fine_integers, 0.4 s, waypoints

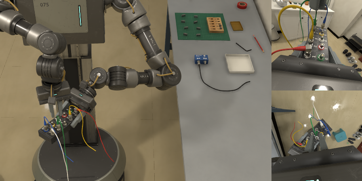R 580 -8 322, 0 0 -100, 27 -96 0, 17. L 519 17 228, 68 -61 -40, -67 -75 0, 70. Camera 1764 173 1424, -76 7 -65, 8 100 1
58023,-753,32176,-31106,-4342,20,1709,51945,1698,22774,21901,-8370,14338,6987

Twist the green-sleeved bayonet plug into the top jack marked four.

57539,-1659,38266,-31114,-4285,23,1709,52472,2423,22974,21781,-8412,14397,5986
